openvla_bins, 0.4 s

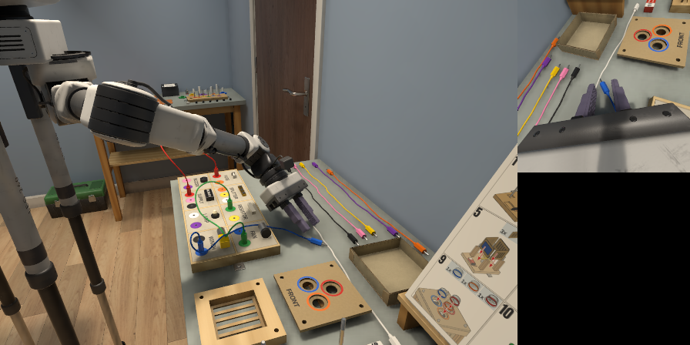R 118 119 759, 59 78 -23, -68 32 -66, 28. Base. Camera 1285, -3 -90 -43

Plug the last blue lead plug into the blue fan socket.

129 138 132 128 128 128 65 128 128 128
